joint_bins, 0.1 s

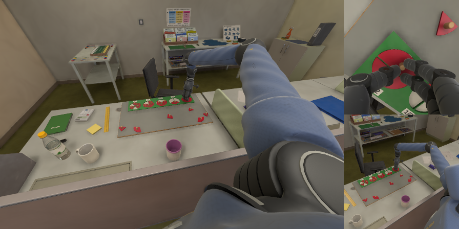R joints 101 53 -125 62 -67 20 -10, 853 -700 51, 2 5 -100, -35 94 4, 1, tips 0 -13 176, 15 13 179, -15 8 177. Torso joints 643. Base. Head -34 42. Camera 127 -55 716, 62 -41 -67, -55 -83 0

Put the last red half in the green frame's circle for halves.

128 128 128 128 128 128 128 0 128 128 128 128 128 128 128 128 128 128 128 128 128 128 128
